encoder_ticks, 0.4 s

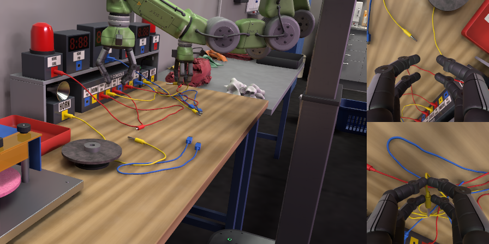R joints -4 -24 66 66 125 141 -1, 448 -173 62, -2 -1 -100, -64 77 1, 0, tips 19 -8 145, 18 6 144, -18 11 146, -18 -11 146. L joints 30 -18 89 46 111 158 -68, 438 399 180, 1 0 -100, 87 50 0, 27, tips 19 22 147, 18 -21 146, -18 -21 146, -18 21 146. Torso joints 761. Base. Camera -148 1423 461, 32 -89 -32, -93 -37 9
2002,1776,2800,2799,3471,3649,2041,0,19,-8,145,18,6,144,-18,11,146,-18,-11,146,2384,1844,3060,2569,3314,3848,1269,27,19,22,147,18,-21,146,-18,-21,146,-18,21,146,761,0,0,2048

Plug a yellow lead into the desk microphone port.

2126,1956,2654,2753,3498,3616,2320,0,19,1,141,18,-6,139,-18,-5,138,-18,5,139,2384,1844,3062,2568,3313,3848,1268,27,19,22,146,18,-22,147,-18,-21,146,-18,21,146,761,0,0,2048
